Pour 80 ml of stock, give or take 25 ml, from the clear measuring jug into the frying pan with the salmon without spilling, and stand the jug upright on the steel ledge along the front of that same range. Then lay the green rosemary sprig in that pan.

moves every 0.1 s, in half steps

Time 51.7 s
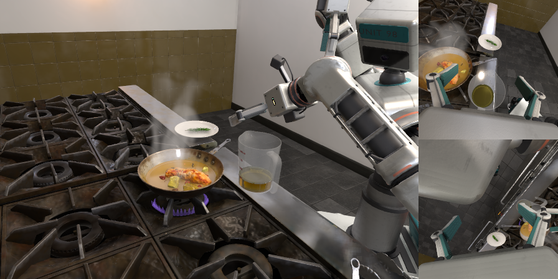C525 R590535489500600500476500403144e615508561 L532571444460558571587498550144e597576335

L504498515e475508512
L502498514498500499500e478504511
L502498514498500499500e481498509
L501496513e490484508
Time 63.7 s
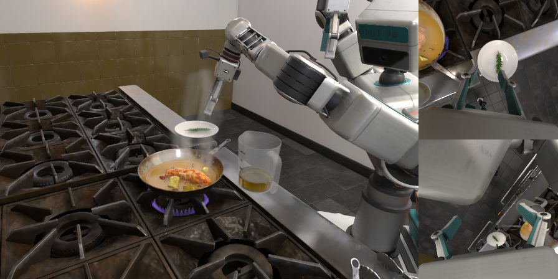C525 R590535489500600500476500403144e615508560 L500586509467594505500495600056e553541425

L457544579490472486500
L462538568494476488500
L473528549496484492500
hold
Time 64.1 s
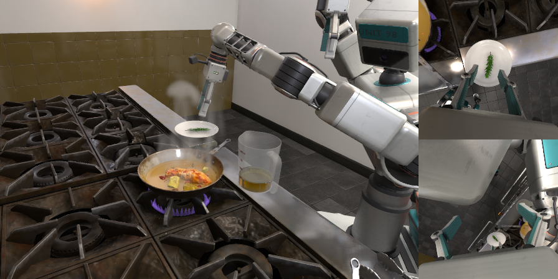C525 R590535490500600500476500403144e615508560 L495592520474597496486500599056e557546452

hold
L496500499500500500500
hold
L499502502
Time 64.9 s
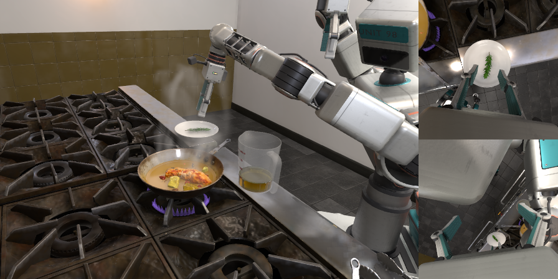C525 R591535489500600500476500403144e615508561 L494593520474597496486500599056e558547455

hold
hold
hold
hold
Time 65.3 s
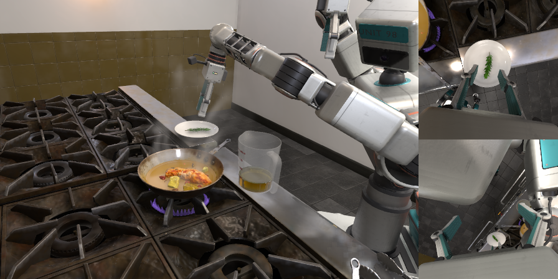C525 R590535489500600500476500403144e615508561 L494593520474597496486500599056e558547454

L499526502500500500497
L499550502500498500495
L498570503
L496572502
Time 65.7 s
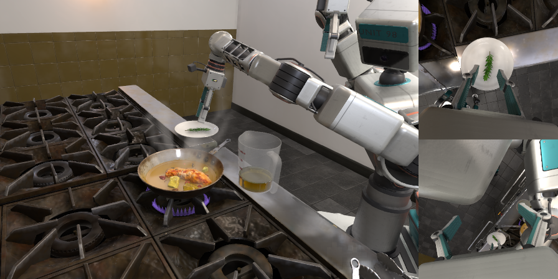C525 R590535489500600500476500403144e615508561 L494601520474597496485500599051e556549453

L496560502
L496546499
L494534501
L493528500
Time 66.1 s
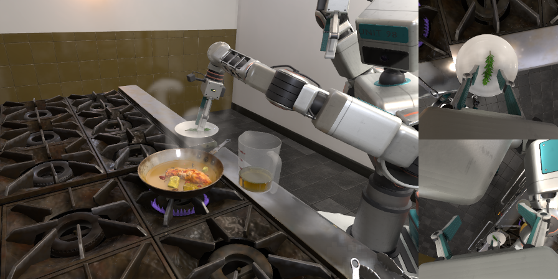C525 R591535489500600500476500403144e615508561 L493608520474597496485500599051e554554451

L496520499
hold
hold
L500500500
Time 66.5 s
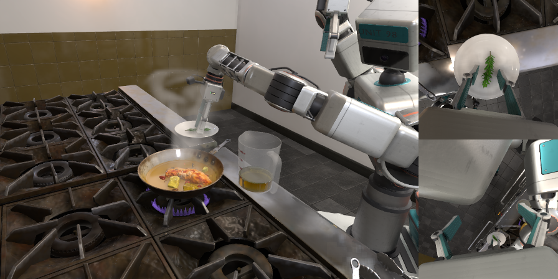C525 R590535489500600500476500403144e615508561 L493610520474597496485500599051e553555451

hold
L500500500500500500477
hold
hold
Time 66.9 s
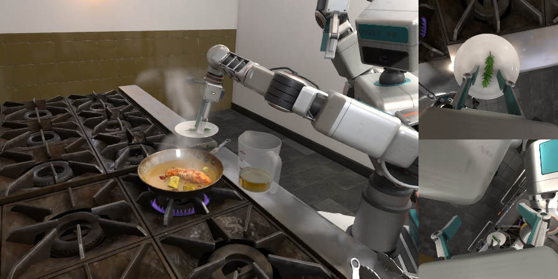C525 R590535489500600500476500403144e615508561 L493610520474597496485500599044e553555451

hold
hold
hold
L500494500
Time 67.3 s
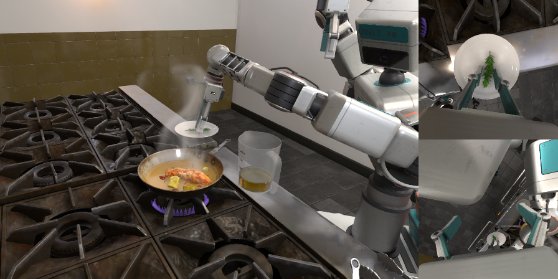C525 R590535489500600500476500403144e615508561 L493610520474597496485500599031e553555451

L500482500
L500466500
L500450500
L500438500
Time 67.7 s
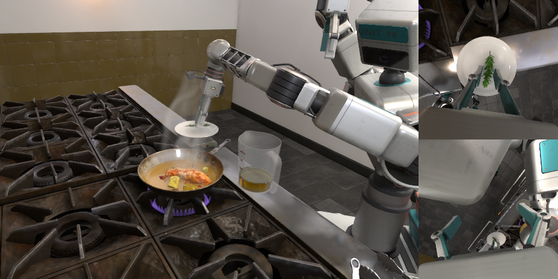C525 R590535489500600500476500403144e615508561 L493604520474597496485500599031e554553452

L500430500
L500440500
L500460500
L502484501
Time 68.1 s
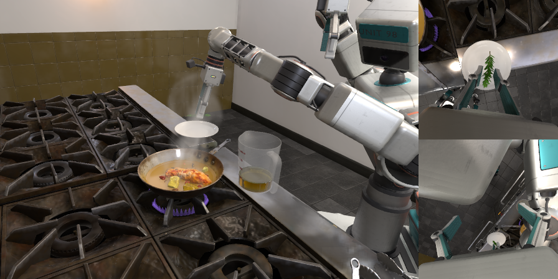C525 R591535489500600500476500403144e615508561 L493595520474597496485500599031e558548455

hold
hold
hold
L498488462500506500500
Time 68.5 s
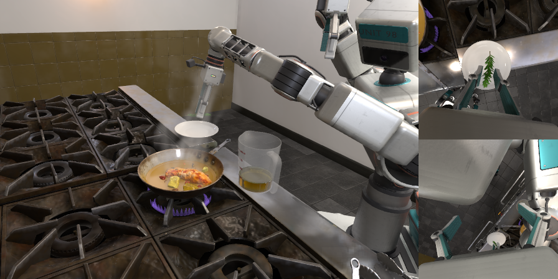C525 R590535489500600500476500403144e615508561 L493595520474597496485500599031e558548456

L496478426500512500500
L492470389500518500500
L496472377501520498500
L496480373501522498500
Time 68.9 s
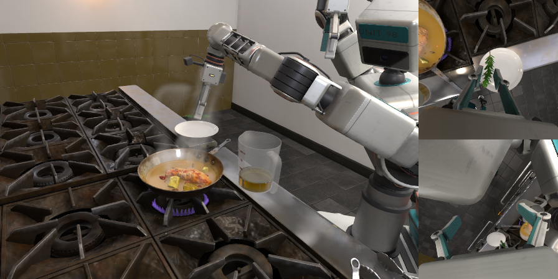C525 R590535489500600500476500403144e615508561 L492591506473596498493500600031e553543437

L496488370501524498500
L495494364500524497500
L495498360498524499500
L494498359498524499500
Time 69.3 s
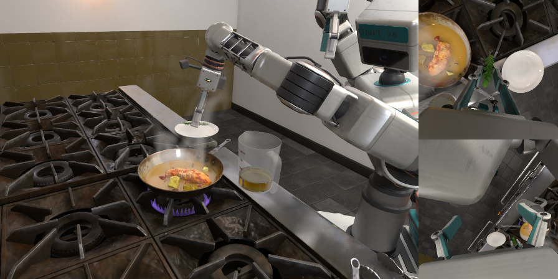C525 R590535489500600500476500403144e615509561 L491589480474596503509500600031e552542412

L494500359498526499500
L494502362500524497500
L495508364500524497500
L495512374498520499500
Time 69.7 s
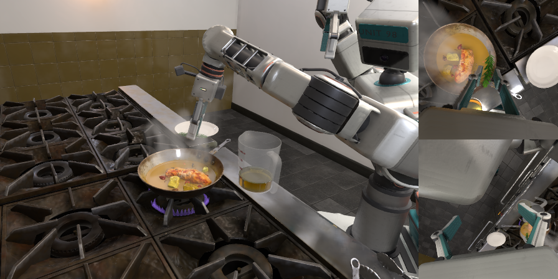C525 R590535489500600500476500403144e615508561 L490590457475597506523500597031e556544390

L495518384500518500500
L496524394500514500500
L497530407498512499500
L498524437498508499500
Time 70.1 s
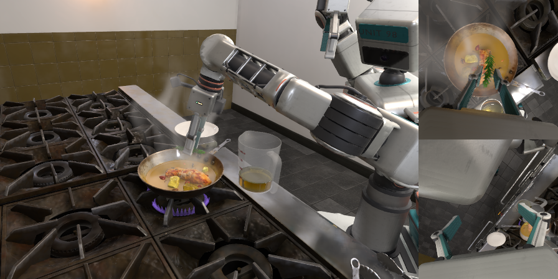C525 R590535489500600500476500403144e615508561 L489594440475597509532500595031e561549375

hold
hold
hold
hold
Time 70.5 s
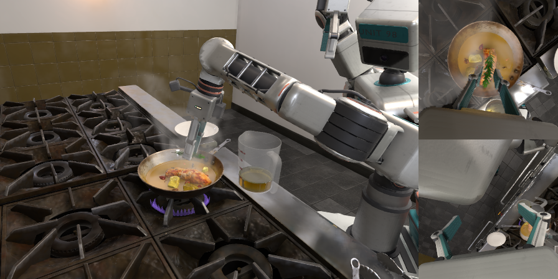C525 R591535489500600500476500403144e615508561 L489595437476597508533500594031e562550372

L498500499
L498510499
L497528500
L499544502
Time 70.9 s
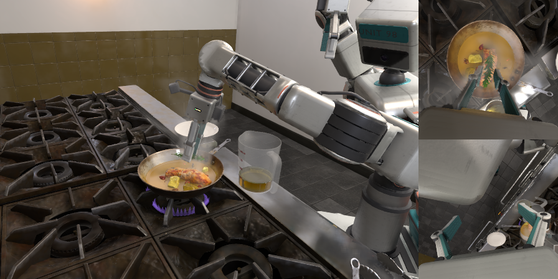C525 R591535489500600500476500403144e615508561 L489597437476597508533500595031e562551372

L499548502
L499542502
L499532502
L499522502
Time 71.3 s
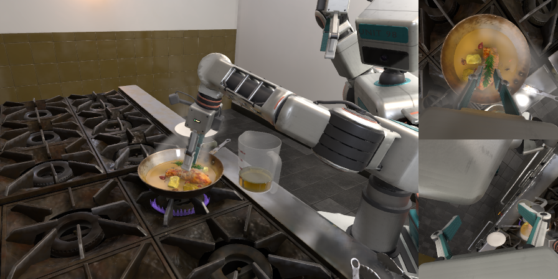C525 R591535489500600500476500403144e615508561 L489604438476597508533500595031e561554371

hold
hold
hold
hold
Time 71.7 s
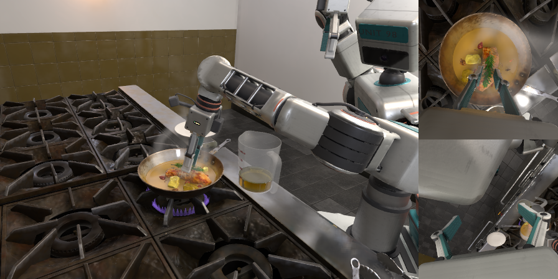C525 R591535489500600500476500403144e615508561 L489605438475597508533500595031e561555371

L500500500500500500517
hold
hold
hold
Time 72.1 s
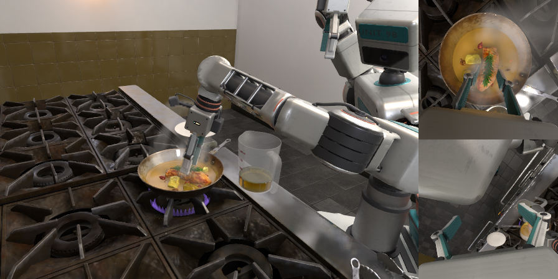C525 R590535489500600500476500403144e615508561 L489605438475597508533500595048e561555371

L501488498
L501470498
L504446498500500500508
L508426499
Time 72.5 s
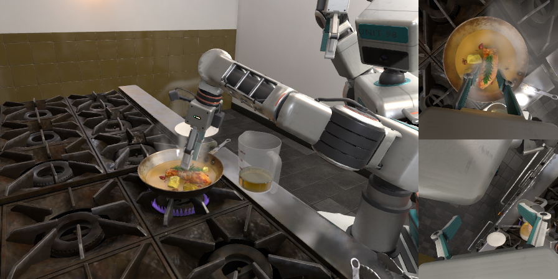C525 R590535489500600500476500403144e615508561 L489600437475597508533500595048e561553371

L517412497500500500523
L522398493
L529390491500500500516
L531384487
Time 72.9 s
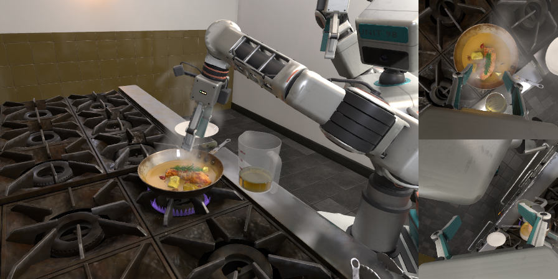C525 R590535489500600500476500403144e615508561 L493583436475597509533500595085e564546372

L532382489500500500517
L532382489
L527402492
L518440495
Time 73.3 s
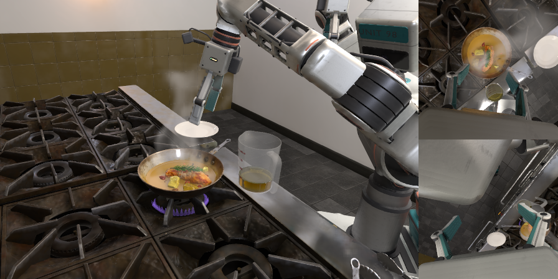C525 R591535489500600500476500403144e615508561 L498564435475596509533500594100e569536374

L507476497498500499500
hold
hold
hold
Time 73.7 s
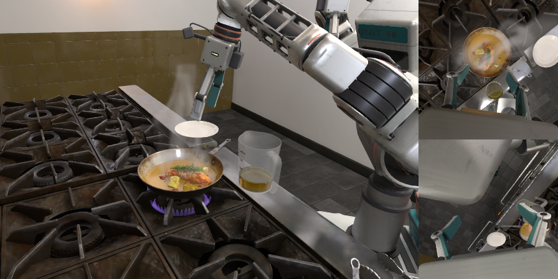C525 R590535489500600500476500403144e615509561 L498563434476597508533500595100e569534375

hold
hold
L499502502
L499502502
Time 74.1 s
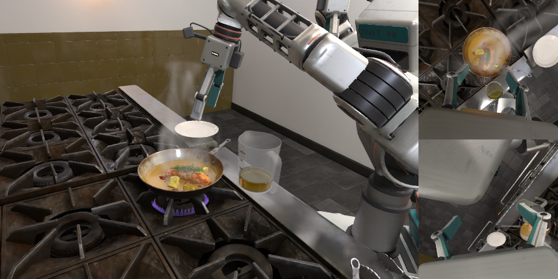C525 R590535489500600500476500403144e615508561 L498563434476597508533500595100e569534375

hold
hold
hold
hold
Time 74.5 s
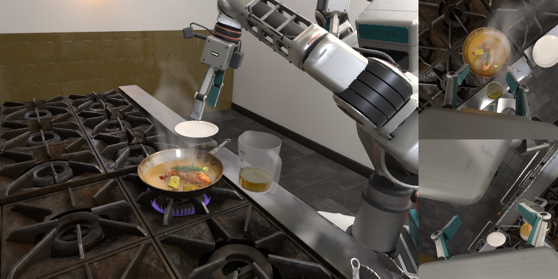C525 R590535489500600500476500403144e615508561 L498563435476597508533500595100e569534375

hold
hold
hold
hold
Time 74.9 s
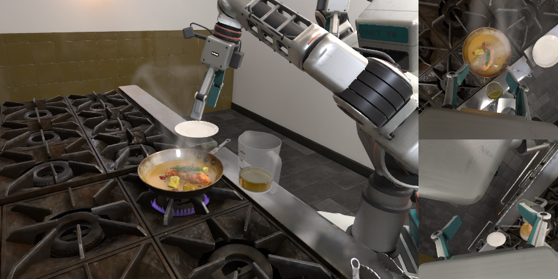C525 R590535489500600500476500403144e615508561 L498563435476597508533500595100e569534375

hold
hold
hold
hold
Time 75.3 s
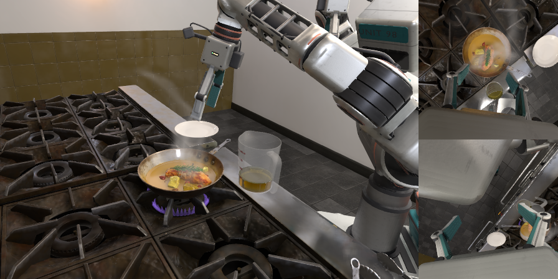C525 R590535489500600500476500403144e615508561 L498563435476597508533500595100e569534375

hold
hold
hold
hold
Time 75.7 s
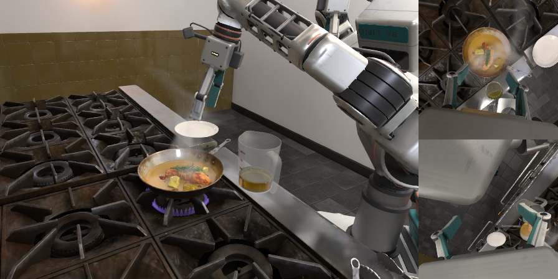C525 R590535489500600500476500403144e615508561 L498563435476597508533500595100e569534375

done
